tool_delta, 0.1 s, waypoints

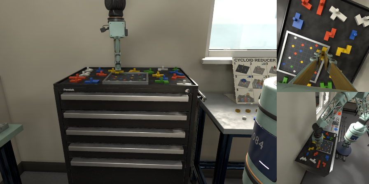R -120 177 1028, 0 100 -1, -17 1 99, 11. Base. Camera 232, 0 31 95, 100 0 0

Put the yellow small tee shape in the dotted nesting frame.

R500500510500500500489 B500500500
